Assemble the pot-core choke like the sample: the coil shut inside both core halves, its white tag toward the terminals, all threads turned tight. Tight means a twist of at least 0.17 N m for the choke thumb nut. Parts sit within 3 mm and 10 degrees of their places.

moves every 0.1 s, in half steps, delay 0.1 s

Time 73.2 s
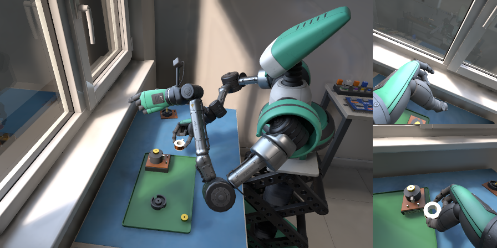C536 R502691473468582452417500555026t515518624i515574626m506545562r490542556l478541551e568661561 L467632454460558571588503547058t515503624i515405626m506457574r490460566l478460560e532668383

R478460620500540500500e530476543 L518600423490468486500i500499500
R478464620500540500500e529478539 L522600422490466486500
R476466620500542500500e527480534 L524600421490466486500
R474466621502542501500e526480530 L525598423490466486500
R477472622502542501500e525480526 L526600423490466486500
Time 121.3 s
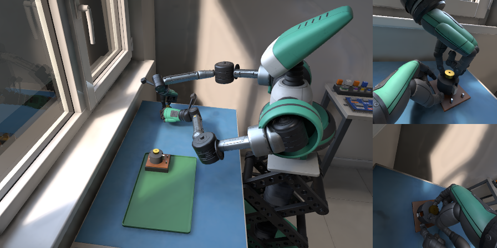C536 R483700558499600502547499588010t516529624i515564625m507544563r490543556l478542551e554642550 L484708549478569569597525505024t517480624i515426626m506456574r490460566l479461560e527666434

R497502505499498498500t502507498i501495499
R497502505499494498500t500502500i500499500
R497502505499480498500t500499500i500501500e510492524
R497502503499442498500t500499500i500502500
R499502502499408498500t501499500i500502500
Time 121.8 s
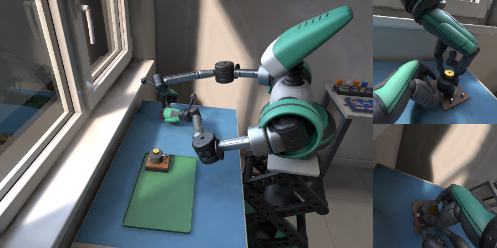C536 R482700558499600502542499591012t515528624i515564625m507544563r490543556l478542551e555641551 L484708549478569569597525505024t517480624i515426626m506456574r490460566l479461560e527666434

R501502502499392498500t500498500i500502500e567484595
R501502502499388498500 Lt485514499
R501502502499388498500
R499502502499388498500t500500499e576484569
R499502502499388498500
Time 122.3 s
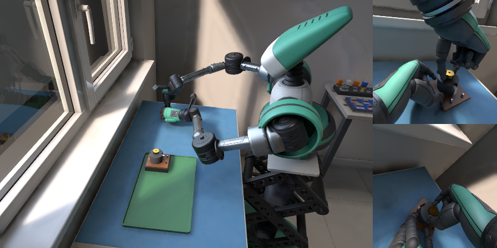C536 R483700558500600501454499589016t516525624i515567625m507544563r490543556l478542551e571638573 L484708549478569569597525505024t517480624i515426626m506456574r490460566l479461560e527666434

R499500502499390498500i500501500m500499503r500499502l500499501 Lt485515499
R499500502500392500500t500500501m500499505e557492535
R497502503500396500500t500499501i500502500m500500506r500498506l501498505e541484523
R495502504498406501500m499500506r500499504l501499503
R495500504498416501500m499500502l500499503
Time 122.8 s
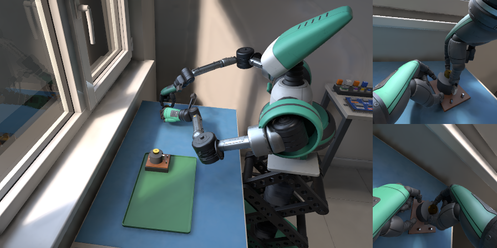C536 R483700557501600502401500512016t515525624i515568625m507544568r490542558l478541553e586635584 L484708549478569569597525505024t517480624i515426626m506456574r490460566l479461560e527666434

R495500506498420501500m500500502r500500502l500500502
R495500506500420500500m500500502
R497502503500418500500m500499503r500500502l501500502 Lt485515498
R497502503499410498500m500500502r500500502
R496502501499398498500m500500502r500500502l500500502
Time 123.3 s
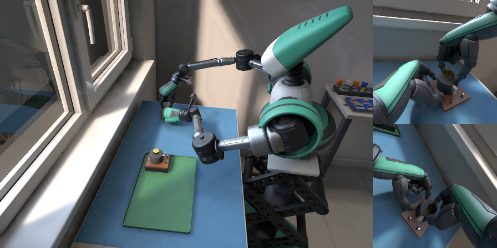C536 R483700558500600502423501437017t515524624i515569625m506543572r490541563l478540557e581640580 L484708549478569569597525505024t517480624i515426626m506456574r490460566l479461560e527666434

R496502499500414500500r500500502l500500502
R498502499500454500500
Rr500499501 Lt485514500
Rr500499501l501499501 Lt485513500
Lt485512500
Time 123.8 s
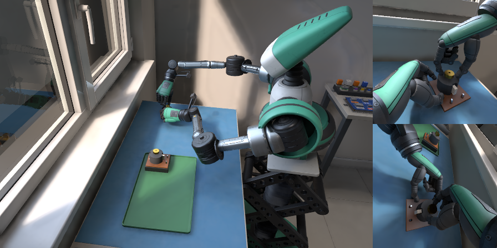C536 R483700558499600502460501408017t515524624i515569625m506543574r490541565l478540559e571642573 L484708549478569569597525505025t517481624i515426626m506456574r490460566l479461560e527666434

hold
Rt500503500i500499500 Lt485513499
R499502502500504500500t500509500i500493500
R499502502498510501500t499511500i500490500 Lt484513499
R499502502498518501500t499505500i500490500
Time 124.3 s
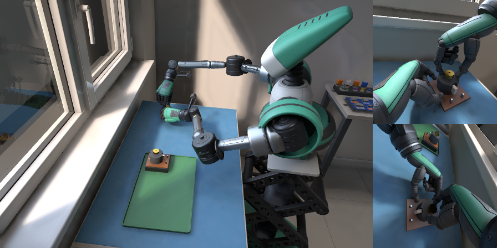C536 R483700558499600502459502409013t516527624i515568625m506543574r490540566l479539560e572642573 L484708549478569569597525505024t517480624i515426626m506456574r490460566l479461560e527666434

R499502502500528500500t500501499i500498499
R497504503500556500500t501505498i501494498m500501499r500500499l500501499e547488538
R497504505500582500500t502511496i502491496m500500497r500500497l500500497
R501502502498592501500t502512497i502489497l501500497
R500502500499588502500m500500497r500500497l501500497
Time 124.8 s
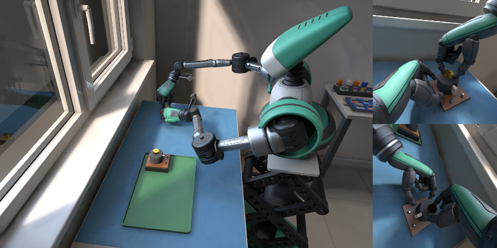C536 R483700558500600502427502431009t514531624i515565625m506544573r490540565l479539559e581640580 L484708549478569569597525505024t517480624i515426626m506456574r490460566l479461560e527666434

R499502498499582502500i501489497m500500497r500500497l501501497
R498502499498580501500m500500497
R498502499500582500500m500500497r500500497l500500498
R498502499501584502500t504511497m500500497r500500497l500500498
R496502499501594502500
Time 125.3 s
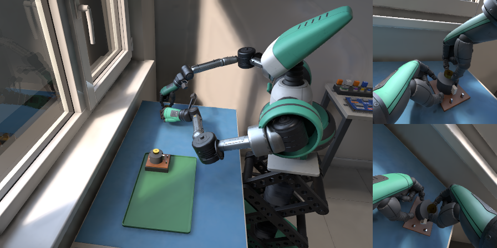C536 R483700558500600501400500499008t514531624i515564625m507543568r490540561l479540555e587635584 L484708549478569569597525505024t516480624i515426626m506456574r490460566l479461560e527666434

R496502499500610500500m500500497r500501498l500501498
R494502500500620500500e427508453
R494502500502624501500
R492502500502624501500t505512497i501492498m500501498r499501499l500501499
R492502502502626499500e412516410 Lt484514499
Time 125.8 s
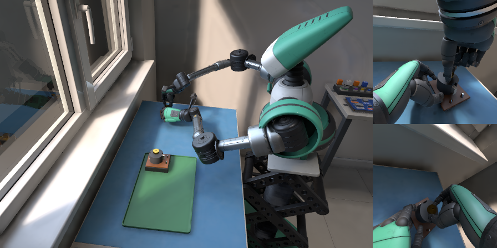C536 R484700558500600500442500581009t513529624i515563625m507544564r490541558l479541552e574637576 L484708549478569569597525505023t516479624i515426626m506456574r490460566l479461560e527666434

R494502502500622500500e418512402
R492502502502616499500t508514496i501494498r500501499
R494502502502598499500 Lt484515499
R497504503502558499500 Lt484515498
hold
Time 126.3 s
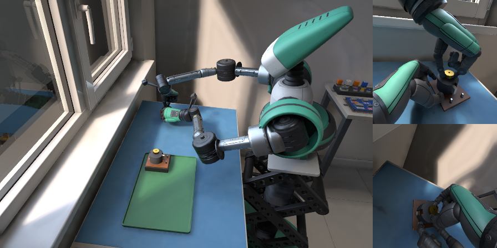C536 R483700557499600501544499590010t512530624i515564625m507545563r490542556l478541551e554641550 L484708549478569569597525505024t517480624i515426626m506456574r490460566l479461560e527666434

R496502507500504500500t508512497i501490498r500501499
hold
R497502503500500500500
Lt484514499
R497504503
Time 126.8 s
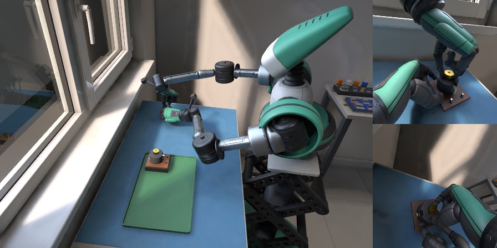C536 R483700557499600502547499588010t514530624i515564625m507545563r490543556l478541551e554641550 L484708549478569569597526505024t516480623i515426626m506456574r490460566l479461560e527666434

hold
Rt506510498i501493498 Lt484514499
R494502506499496498500t501503499i500498499
R494502508499486498500t500499500i500501500
R494502508500452500500t500499500i500501500
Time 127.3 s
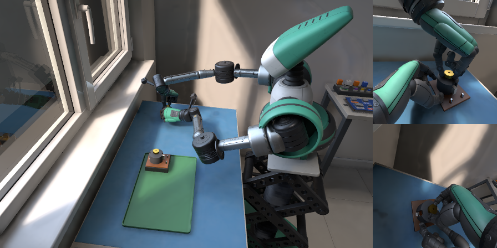C536 R483700557500600502545499589011t513529624i515565625m507545563r490543556l478541551e555641551 L484708549478569569597525505024t516480624i515426626m506456574r490460566l479461560e527666434

R495502506500414500500t501499500i500502500
R499502504499394498500t501498500i500503500e562484594 Lt484513499
R501502502501388498500t500498500i500504500
R501502502501388498500t499498499
R501502502499388498500e577484573
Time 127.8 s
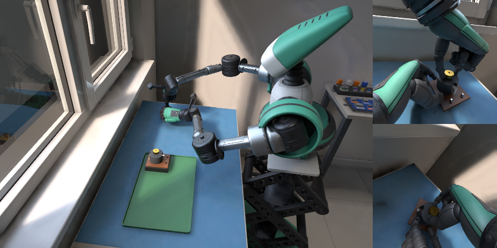C536 R482700558499600501477498597017t515525625i515568625m507545563r490543556l478541551e566639568 L484708549478569569597525505024t516480624i515426626m506456574r490460566l479461560e527666434

R501502502499388498500
R500502500499386498500
R498502501499388498500m500499505r500498504l500500503e560490538 Lt484513500
R498502501499392498500t501501501m500499506r500499504l500499503
R499502502499402498500m500499506e527488515
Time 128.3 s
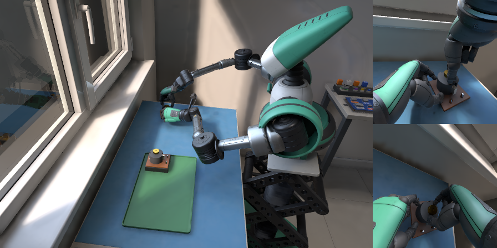C536 R483700557501600502403500525018t514524624i515569625m507544565r490542558l478541553e586636584 L484708549478569569597525505024t516479624i515426626m506456574r490460566l479461560e527666434

R497502503498412501500m500500504r500500503l500500502
R495500506498418501500i500499500l500500502
R495502504498420501500m500500502
R496502501498418501500r500500502
R497502503500412500500m499500502r500499503l500500502 Lt485514499
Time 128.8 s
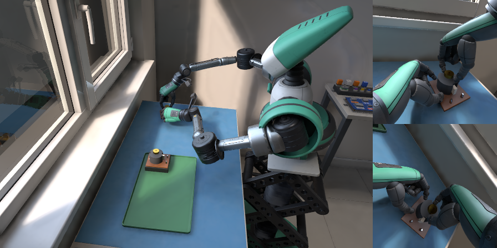C536 R483700558500600502413501451017t515525625i515570625m507543571r490542562l478541556e584639582 L484708549478569569597525505023t516479625i515426626m506456574r490460566l479461560e527666434

R497502503501400498500m499500502r500499503 Lt485515498
R496502501499412498500m500500502
R498502499498450501500m500500502r500500502
R498502501500484500500l501498502
Rm500501501r500500501 L500522500
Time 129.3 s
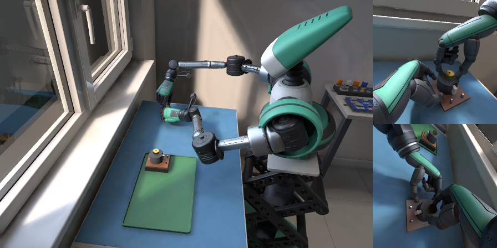C536 R483700558500600501459501409017t515525625i515570625m506543573r490540565l478541558e572642573 L484708549478569569597525505025t517480624i515426626m506456574r490460566l479461560e527666434

Rl501499501
R499502502t500506500i500495500 L500522500
R499502502500504500500t500511500i500489500
R499502502500512500500t500503499i500497499 Lt484514499
R499502502500522500500t501505498i501494498m500500499r500500498l500500499
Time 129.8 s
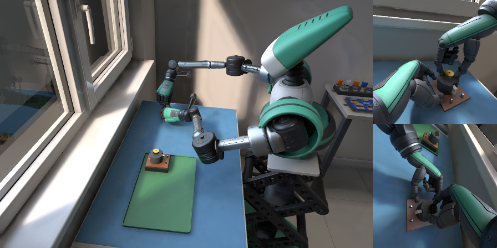C536 R483700558500600502459501409011t515529625i515567626m506544574r490540566l479539559e572642573 L484708549478569569597525505025t517481624i515426626m506456574r490460566l479461560e527666434

R499502502500540500500t501509497i502491497m500500497r500500497l500500497
R499502502501568502500i502490497l501500497e558484545
R499502502501588502500t502510497i501490497m500500497r500500497
R501502502499590502500m500500497r500500497l501501498 Lt485513500
R498502501499584502500m500500497l500500498
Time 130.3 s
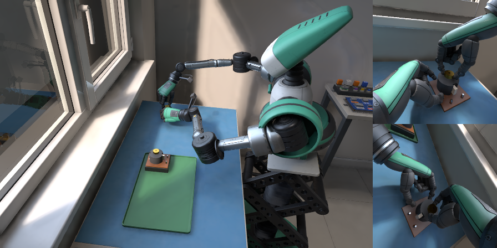C536 R483700558500600503422502437009t514531624i516565625m507544571r490540563l479539556e582639581 L484708549478569569597525505025t516481624i515426626m506456574r490460566l479461560e527666434

R498502501498580501500m500500497r500500497l500500498
R498502501498582501500m500500497l500500498
R496502501498584501500
R496502501500588500500m500500497r500501497l500501498
R496502501500600500500
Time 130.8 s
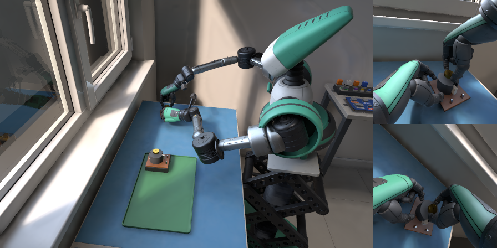C536 R483700558500600501400500505009t514530624i515565625m507544566r490540559l479540553e587635584 L484708549478569569597525505024t516480625i515426626m506456574r490460566l479461560e527666434

R494502502501614502500
R494502502501624502500t503511497m500501498r499501499l500501499e423510448 Lt485515498
R494502502500626500500
R495502504500626500500
R495502504500624500500t505512498i501494499r500502499e415516407
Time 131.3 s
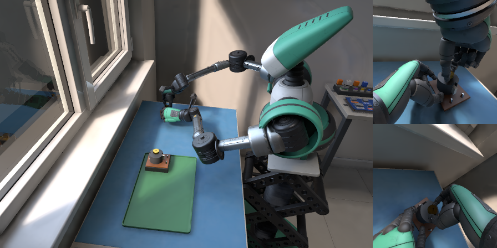C536 R483700558499600500459499591010t513529624i515563624m507545563r490542557l478541551e568639570 L484708549478569569597525505024t517480624i515426626m506456574r490460566l479461560e527666434

R495502504502620499500
R497502503501614498500t508513497
R501504502499584498500t507515496
R502504501499542498500
Rt504513497 Lt484514499
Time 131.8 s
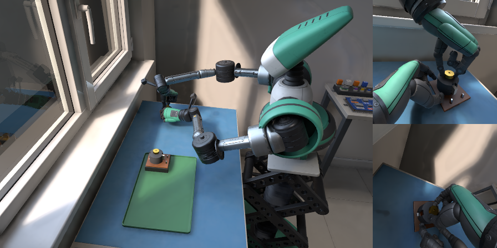C536 R482700558499600502543499590010t515529624i515564625m507545563r490543556l478541551e555642551 L484708549478569569597525505025t517480624i515426626m506456574r490460566l479461560e527666434

Rt503512497
R499502502500500500500
hold
hold
hold
